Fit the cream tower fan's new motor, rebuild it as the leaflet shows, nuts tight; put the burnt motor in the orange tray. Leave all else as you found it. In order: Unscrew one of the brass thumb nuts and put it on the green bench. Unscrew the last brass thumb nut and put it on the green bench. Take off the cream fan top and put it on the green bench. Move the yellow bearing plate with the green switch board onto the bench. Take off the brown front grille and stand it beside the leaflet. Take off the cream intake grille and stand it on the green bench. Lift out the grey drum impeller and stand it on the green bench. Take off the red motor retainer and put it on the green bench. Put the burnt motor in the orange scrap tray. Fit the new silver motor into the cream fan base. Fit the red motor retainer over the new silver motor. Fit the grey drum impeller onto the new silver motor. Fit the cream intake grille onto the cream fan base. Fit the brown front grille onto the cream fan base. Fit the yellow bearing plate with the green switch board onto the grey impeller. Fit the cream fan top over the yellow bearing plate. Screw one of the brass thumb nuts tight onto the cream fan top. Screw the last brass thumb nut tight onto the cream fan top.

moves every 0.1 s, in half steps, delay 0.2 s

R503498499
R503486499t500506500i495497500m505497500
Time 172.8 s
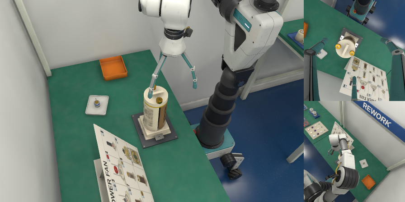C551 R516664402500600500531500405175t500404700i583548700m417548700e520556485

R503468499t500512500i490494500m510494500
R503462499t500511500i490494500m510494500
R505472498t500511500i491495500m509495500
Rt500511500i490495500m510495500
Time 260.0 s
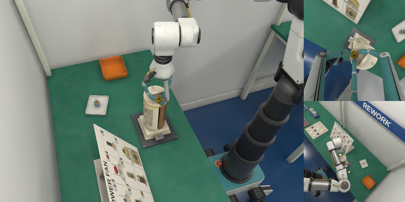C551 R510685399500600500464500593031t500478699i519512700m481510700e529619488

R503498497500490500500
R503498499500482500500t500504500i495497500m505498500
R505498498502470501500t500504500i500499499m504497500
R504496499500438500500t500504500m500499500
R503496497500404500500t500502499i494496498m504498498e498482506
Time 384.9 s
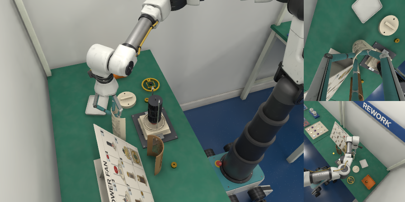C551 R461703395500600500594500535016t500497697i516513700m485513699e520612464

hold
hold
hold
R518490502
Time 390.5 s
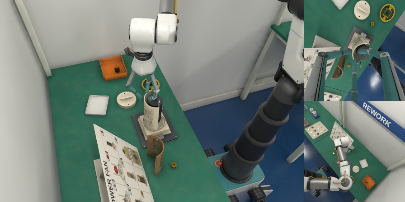C551 R496683402504600502597496525030t500480700i519511700m481512700e525602486

R517510440503618503500e486512455
R519510439503622503500e489518458
R521512440503624503500e490520456
R524516443502626505500e492524457
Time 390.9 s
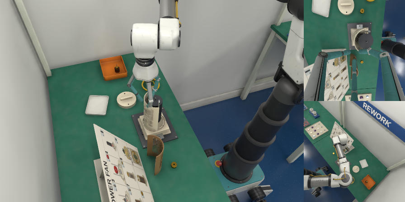C551 R497683394503600502595497469030t500480700i519511700m481511700e522603480

R528518444503626503500e494526462
R530518445501626504500e496528463
R530516445501624503500e497528461
R532518445501624503500e499530461
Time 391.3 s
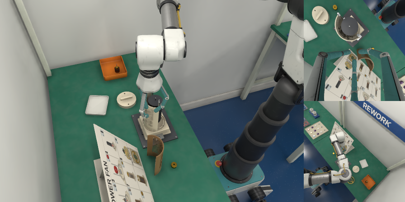C551 R501686385502600502550500414030t500480700i519511700m481511700e521607472

R532516445501624503500e500530464
R534516446499624504500e500530462
R534516446499624504500
R533514448499622502500
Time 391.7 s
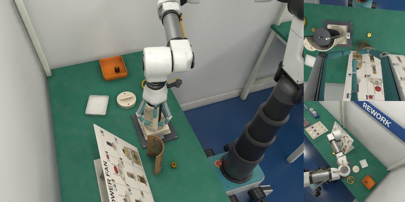C551 R506690374502600501472502404030t500480700i519511700m481511700e520613463

R530514449499616502500
R525510458499594502500
R519508469499570502500
R512504483500542500500
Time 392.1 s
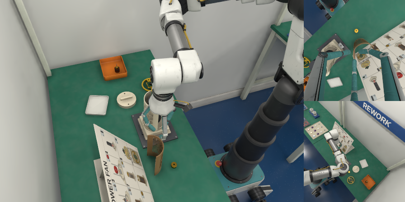C551 R511693366501600500417501444030t500480700i519511700m481511700e521619456

R506502494500520500500
hold
R503498499
hold
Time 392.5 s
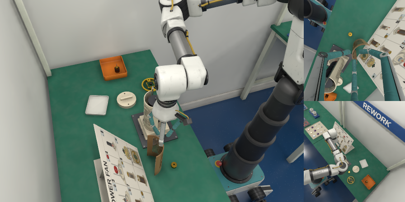C551 R513694363501600500406501465030t500480700i519511700m481511700e521620454

hold
R503518499t500502499i498499499m502499499
R503538499t500508497i491495497m509495497
R503556497499498502500t500501500i498499500m502499500
R503560497t500504499i495497499m505497499e507522498
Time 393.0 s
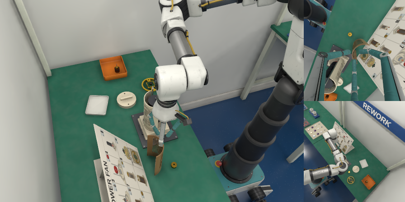C551 R512694363500600500406500466029t500480699i518510699m482511699e521621454

R507550498t500497502i502502502m498501502e506518500
R508534501i502501501m498501501
Rt500497501
hold
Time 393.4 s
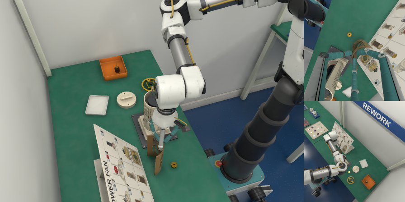C551 R513705363500600500406500465020t500484699i514508699m486508699e523625454

hold
hold
Rt500513499
hold
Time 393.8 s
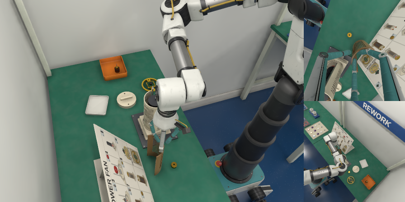C551 R513706363500600499406499465023t500482699i516509699m484509699e523626454

Rt500510499
Rt500506499
Rt500508499
Rt500510498
R503500499t500510498i500498500m501498500
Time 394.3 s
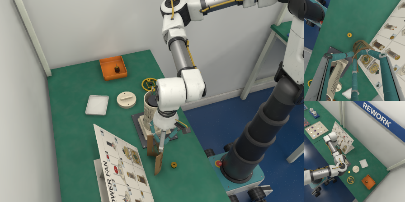C551 R513706363500600499406499465016t500494699i516510699m484510699e523626454

R503500499t500510497i499497500
Rt500509495
hold
hold
hold
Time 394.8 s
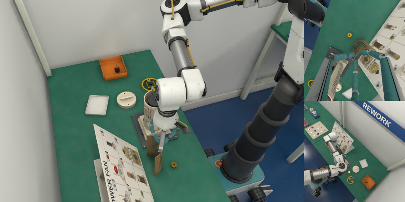C551 R513706363500600499406499465015t500498698i515513700m484513700e523626454

R503488499
R503476499
R503468499
R503466499
R503476499
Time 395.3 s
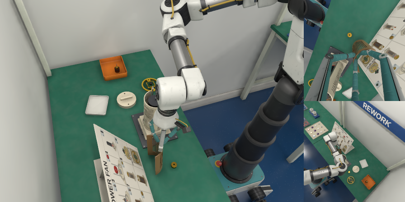C551 R513704363500600499406499465015t500498698i515513700m485513700e523625454

hold
R503494499
hold
hold
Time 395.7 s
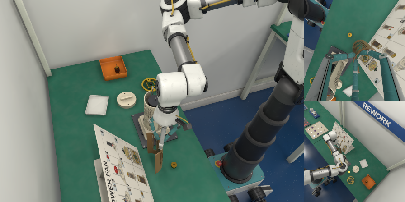C551 R513701363500600499406499465015t500498698i515513700m485513700e522624455

R512490513
R525480532
R544466562501500503500
R559454586
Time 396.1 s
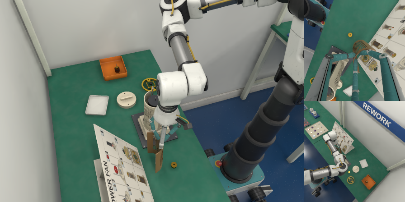C551 R514700365500600499406499465015t500498698i515513700m485513700e522623457

R570450605499500502500
R573450612499500502500
R573460619499500502500e528476622
R566470622501500503500
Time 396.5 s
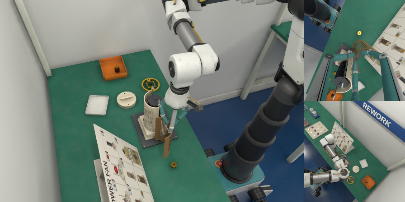C551 R524692381498600499406497465015t500498698i515513700m485513700e524621473

R544486630501500503500
R520498632
R495508617
R478510594499500502500
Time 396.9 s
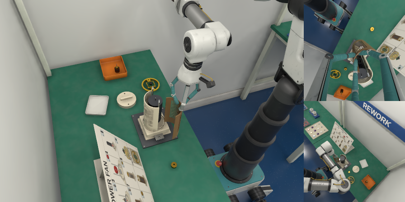C551 R532689400496600498406495465015t500498698i515513700m485513700e529618489

R456510553
R444510516
R439508492502500501500e493494491
R445506481e485492482
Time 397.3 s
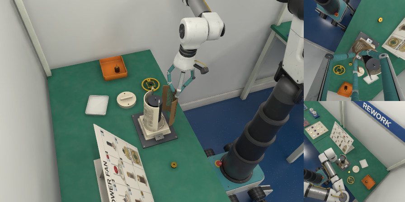C551 R528691414495600498407494465015t500498698i515513700m485513700e538615506

R465502484e491494490
hold
hold
hold
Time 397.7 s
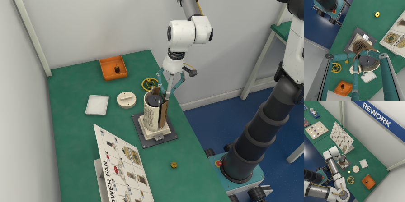C551 R519692412495600498407495465015t500498698i515513700m485513700e536614503

hold
R499500497
R497502497
R497504497
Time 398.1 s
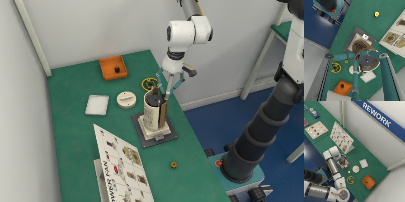C551 R519692412495600498407495465015t500498698i515513700m485513700e536614503

R501506498
R503508499
R503508497
R503508497
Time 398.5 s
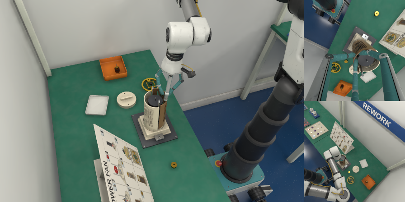C551 R518694412495600498407495465015t500498698i515513700m485513700e536615503

R503508497
hold
R503502499
hold
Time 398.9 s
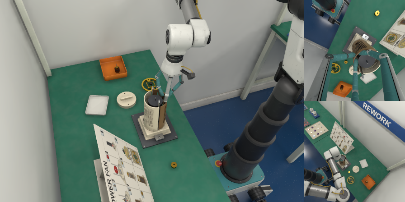C551 R518695412495600498407495465015t500498698i515513700m485513700e536616503

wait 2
Rt500487501i504502500m496502500
Rt500488500i505503500m495503500
Rt500488500i507504500m493504500
Rt500488501i501500500m499500500
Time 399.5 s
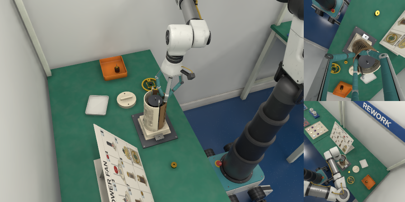C551 R518696412495600498407495465017t500495698i515513700m485513700e536616503

Rt500493502i498498500m502498500
Rt500497501
Rt500502500i499498500m501498500
Ri501498500m500498500
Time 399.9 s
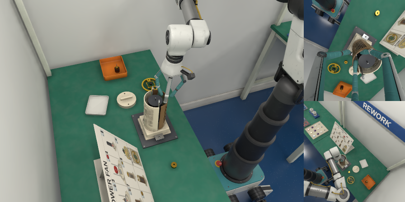C551 R518696412495600498407495465034t500478699i519515700m481515700e536616503

Ri501498500m499498500
hold
hold
R499496497
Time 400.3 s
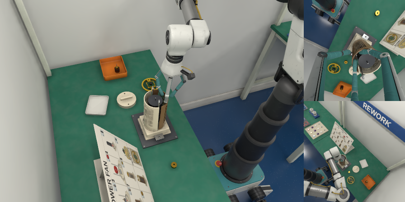C551 R518696412495600498407495465030t500480699i519512700m481512700e536616503

R495490496
R495476496
R498460495
R501440496
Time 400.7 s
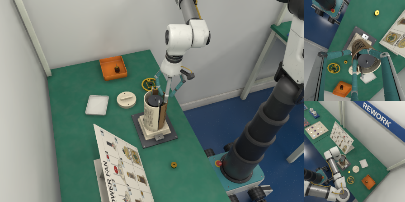C551 R517695412495600498407495465030t500480699i519512700m481512700e536616503

R502430501
R503438510500492500500
R502458524502482501500
R502490549503462499500
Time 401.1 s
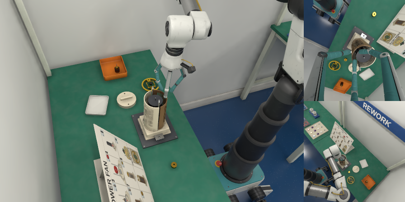C551 R517686411495600498407494465030t500480699i519512700m481512700e535613503

R500514574504442499500
R498538599504424499500
R493550612504412499500
R490562615504404499500
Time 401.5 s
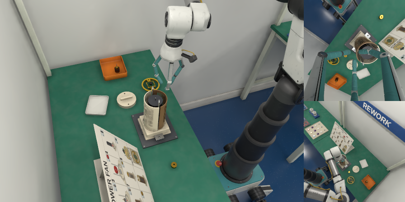C551 R516684420495600498417495444030t500480699i519512700m481512700e539609509

R485570611504402499500e571482569
R480580605504402499500e561486555
R476586600504402499500e551490543
R474590595504402501500
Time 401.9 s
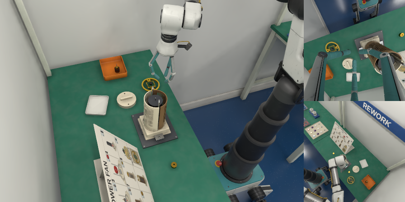C551 R514695440497600498459497409030t500480699i519512700m481512700e551607522

R470592591504402501500
R470594591502402501500
R467594588503402499500
R467594584503404499500
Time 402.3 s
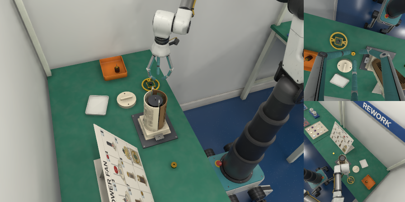C551 R509713458499600499521499402030t500480699i519512700m481512700e559607528

R467588576502410501500
R473572560502428501500
R481552544501446503500
R491528525501468503500
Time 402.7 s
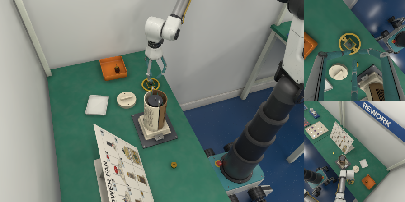C551 R503727470501600499563499422030t500480699i519512700m481512700e559609528

hold
R502500501500496500500
R503498499
hold
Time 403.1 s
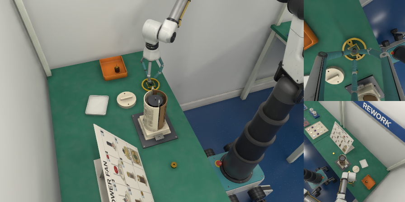C551 R501732474500600499577499436030t500480699i519512700m481512700e559610528

hold
R503498499t500493501i504502500m496502500
R503502499t500488501i509505500m491505500
R503504499t500484500i513507500m487507500
R503506497t500484500i515508500m486508500
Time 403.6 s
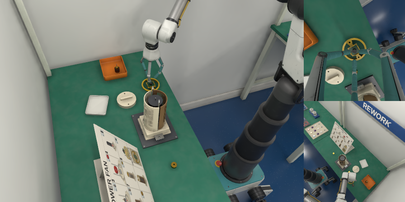C551 R501732474500600499576499435033t500478700i520512700m480512700e559610527

R503508497t500484500i515508500m485508500
R503510497t500484500i515508500m485508500
R503512499502500501500t500484499i515508499m485508499
R503514499t500486499i512507499m488507499e490502492
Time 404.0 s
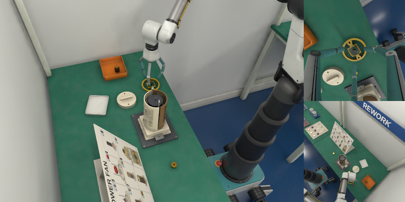C551 R501734474501600499576499435080t500453700i540523700m460523700e558611527

R503516499
R501518498501500503500
R503518499
R503518499
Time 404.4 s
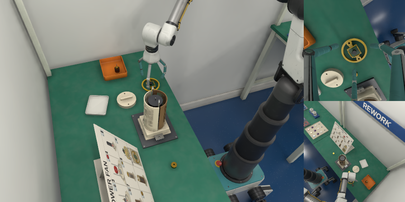C551 R501737474500600500576500435111t500437699i554531699m446531699e557612526

R503516499
R503516499
R503514499
R503510499
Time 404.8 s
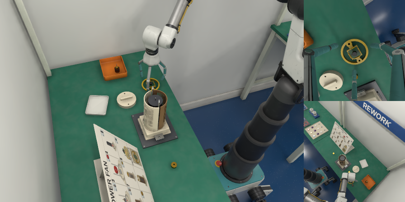C551 R501740474500600500576500436113t500437699i554531699m446531699e556614525

R503510499
R503508499
R503508499
R503506499
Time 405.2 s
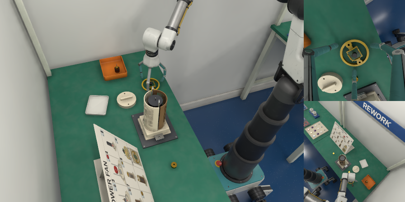C551 R501743474500600500576500436113t500437699i554531699m446531699e556615524

R503506499
R503504497
hold
hold
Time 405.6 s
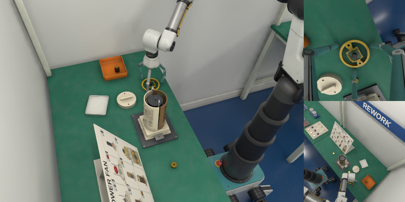C551 R501744474500600500576500436113t500437699i554531699m446531699e555615524

hold
Rt500504500i497498500m503498500
Rt500506500i495497500m505497500
Rt500506500i495497500m505497500
Rt500506500i495497500m505497500
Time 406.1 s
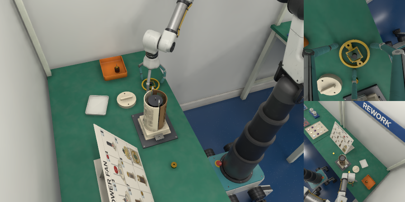C551 R501745474500600500576500436111t500438699i554531699m446531699e555615523

Rt500506500i495497500m505497500
Rt500506500i495497500m505497500
Rt500501500i499500500m505497500
Rt500504500i495497500
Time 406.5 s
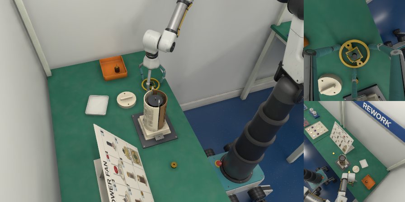C551 R501745474500600500576500435094t500447699i547527699m454526699e555615523

Rt500508500i489494500m510494500
Rt500513499i483490499m515491499
R503496499
R503486499i485490499m515492499
R503476499
R503468499m515491499
R503468499
R503474499
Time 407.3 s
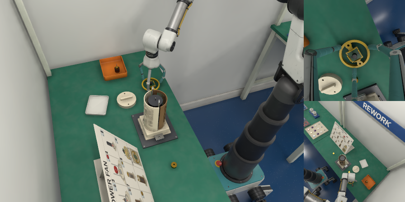C551 R501743474500600500576500435092t500448699i546527699m455526699e556615524

hold
hold
hold
hold
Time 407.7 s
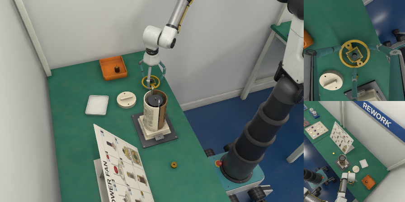C551 R501739474500600500576501435092t500448699i546527699m455526699e557613525

R503482492
R501462484
R503432467
R505410455
R507392443
